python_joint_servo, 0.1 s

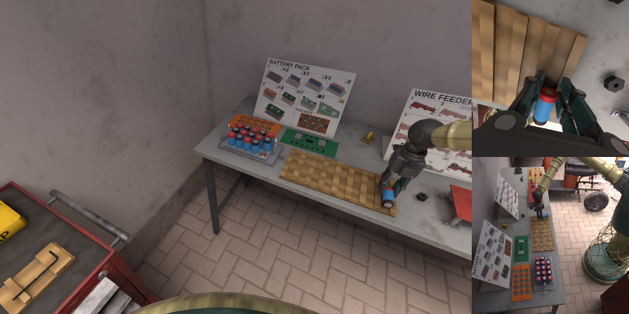R joints 122 49 32 98 112 60 45, 741 -412 45, -5 1 -100, -24 -97 0, 31. Torso joints 634. Base. Camera 133 16 668, 71 16 -69, 21 -98 0
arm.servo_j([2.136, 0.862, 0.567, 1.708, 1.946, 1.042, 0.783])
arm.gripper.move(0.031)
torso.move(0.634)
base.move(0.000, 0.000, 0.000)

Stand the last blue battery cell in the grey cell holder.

arm.servo_j([2.228, 0.871, 0.578, 1.732, 1.968, 1.112, 0.781])
arm.gripper.move(0.020)
